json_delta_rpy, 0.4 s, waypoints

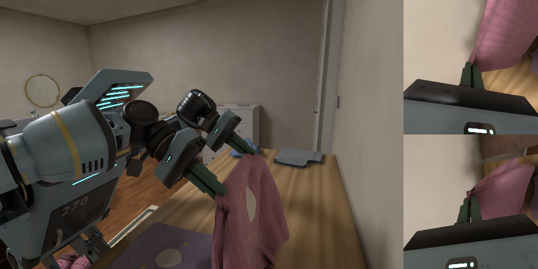R 653 -114 1132, 81 1 -59, -59 -1 -81, 4. L 657 113 1136, 81 1 -59, -59 -1 -81, 3. Base. Camera 796 -462 1333, -43 87 -24, 90 43 -4

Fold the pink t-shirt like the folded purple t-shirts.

{"right": {"position": {"x": -47.0, "y": 0.5, "z": -0.8}, "rotation": {"roll": 0.2, "pitch": 4.9, "yaw": 0.4}, "grip": 0.00}, "left": {"position": {"x": -47.8, "y": -0.8, "z": -1.3}, "rotation": {"roll": 0.1, "pitch": 4.5, "yaw": 0.4}, "grip": 0.01}}
